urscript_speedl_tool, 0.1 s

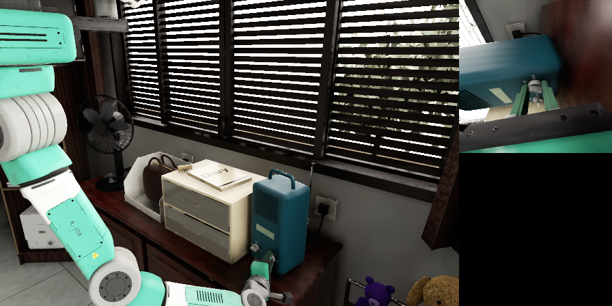R 126 636 824, 36 4 93, 6 100 -7, 26. Camera 699, 0 32 95, 100 0 0

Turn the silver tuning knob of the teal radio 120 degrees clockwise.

speedl(in_tool([0.000, 0.000, 0.000, 0.00, -0.01, 0.02]), a=5)
rq_move(159)
